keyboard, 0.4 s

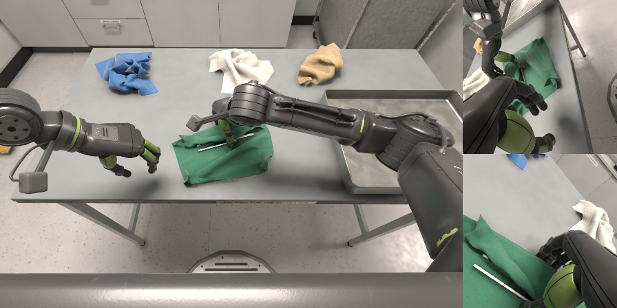R -19 491 379, 0 100 0, -37 0 93, 61, tips 16 4 124, 21 79 126, 4 80 126, -13 80 122, -27 80 109. L -202 433 230, 1 100 0, -94 1 -34, 35, tips 15 -21 124, 24 -72 125, 6 -72 125, -10 -40 66, -21 -39 59. Base. Head 0 58. Camera 1326, 0 85 53, 100 0 0

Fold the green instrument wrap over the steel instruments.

R> a1 r1 w3 x17 thumb 0 11 0 index 0 -2 -1 middle 0 0 -1 ring 0 -4 -1 little 0 -5 0 L> x1
